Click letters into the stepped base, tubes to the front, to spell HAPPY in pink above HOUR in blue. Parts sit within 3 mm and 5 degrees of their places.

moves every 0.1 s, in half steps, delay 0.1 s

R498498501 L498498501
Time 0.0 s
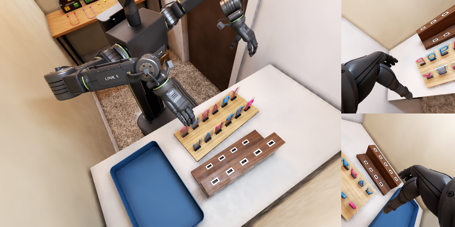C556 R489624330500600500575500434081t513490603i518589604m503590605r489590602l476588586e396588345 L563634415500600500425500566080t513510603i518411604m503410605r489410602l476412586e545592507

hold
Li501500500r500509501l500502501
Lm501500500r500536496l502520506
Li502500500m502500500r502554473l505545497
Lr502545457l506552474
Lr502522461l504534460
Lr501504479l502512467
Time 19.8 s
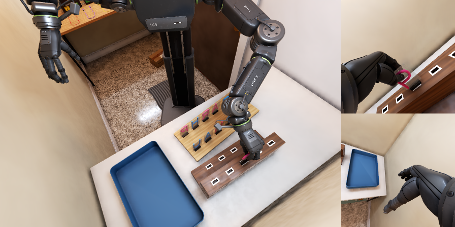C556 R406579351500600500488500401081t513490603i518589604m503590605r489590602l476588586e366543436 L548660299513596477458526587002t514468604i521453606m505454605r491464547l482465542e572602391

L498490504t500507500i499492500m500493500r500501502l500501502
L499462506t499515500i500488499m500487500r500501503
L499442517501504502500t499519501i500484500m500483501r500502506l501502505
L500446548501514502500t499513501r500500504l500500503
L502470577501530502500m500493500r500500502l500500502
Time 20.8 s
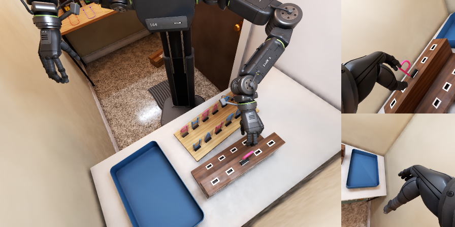C556 R406579351500600500488500401081t513490603i518589604m503590605r489590602l476588586e366543436 L548655317502597477497523597040t513487605i520434606m505434605r491466553l482466548e593595408

L502522573507580500500l500500501
L500520571507576500500l500500501
L500518567506572498500
L501516561506568498500
L503516557504566500500r500501501l501500501
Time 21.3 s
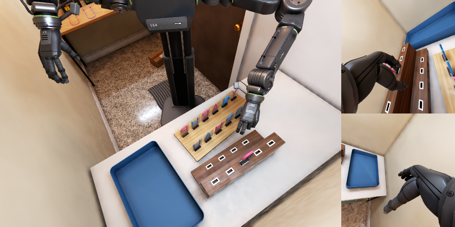C556 R406579351500600500488500401081t513490603i518589604m503590605r489590602l476588586e366544436 L548659332493599485550517585040t513487605i520434606m505434605r491466555l481467549e599587415

L502516558503566498500
L501516564503572498500
L497518569503578498500l500501500
L498520570505582497500
L499520572504582495500
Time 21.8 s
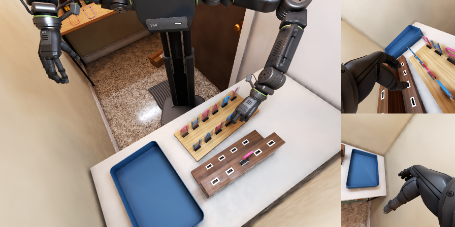C556 R406579351500600500488500401081t513490603i518589604m503590605r489590602l476588586e366544436 L548664346490599494588512545040t513487605i520434606m505434605r491467556l482467550e600590419

L499522572503582493500
L499522572503582493500e488508481
L497522573503582493500e487508480
L498524575500582493500e487508480
L498526575500582493500e487508480
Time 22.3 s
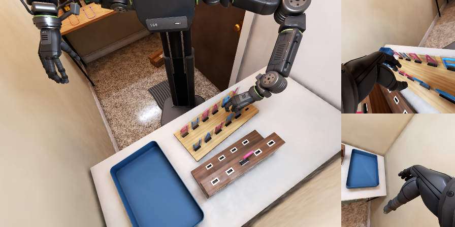C556 R406579351500600500488500401081t513490603i518589604m503590605r489590602l476588586e366543436 L548668360492600500599508493040t513487605i520434606m505434605r491467556l482468550e598592416

L498526575500582493500
L500524574499582491500
L501526575497580492500
L500528581496580493500
L500532585497570495500
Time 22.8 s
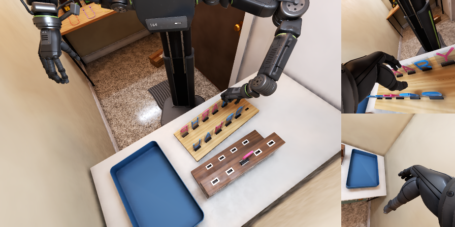C556 R406579351500600500488500401081t513490603i518589604m503590605r489590602l476588586e366543436 L548673375498600501579503439040t513487605i520434606m505434605r491467556l482468550e597594414

L500536588500550496500
L500532574501528497500
L500520548
L500508522
hold
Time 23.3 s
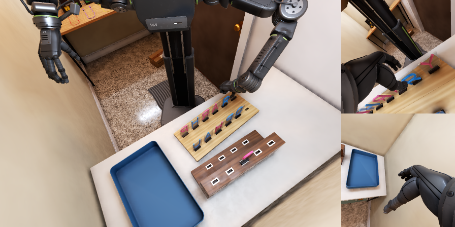C556 R406579351500600500488500401081t513490603i518589604m503590605r489590602l476588586e366543436 L548680390500600500558500419040t513487605i520434606m505434605r491467556l482468550e598595416

hold
hold
L499520503t500497500i500503500m500502500
L501540502t500495500i500506500m500505500e488514484
L501552502t500495500e482516476
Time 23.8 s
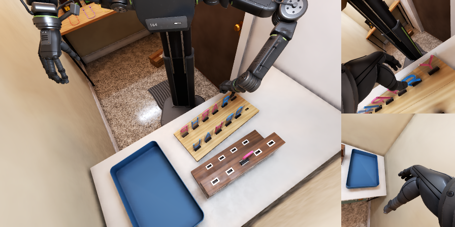C556 R406579351500600500488500401081t513490603i518589604m503590605r489590602l476588586e366543436 L548681390500600501558501419038t513486605i520436606m505435605r491467556l482468550e597596415

L500550500t500495500i500506500m500505501e484520482
L500536500t500495500i500506500m500505500e487518487
L499522503t500495500i500506500m500505500e492510491
L499508503t500495500i500506500m500506500e496502493
Lt500495500i500506500m500505500e499500498
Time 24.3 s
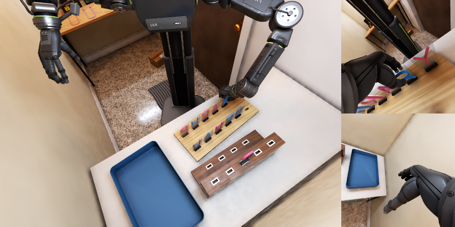C556 R406579351500600500488500401081t513490603i518589604m503590605r489590602l476588586e366543436 L548690390500600501558501419020t513478605i520446606m505444605r491467556l482468550e595599412

Lt500495500i500507500m500505500
Lt500495500i500507500m500506500
Lt500494500i500507500m500505500
Lt500494500i499507500m500505500
Lt500494499m500506499
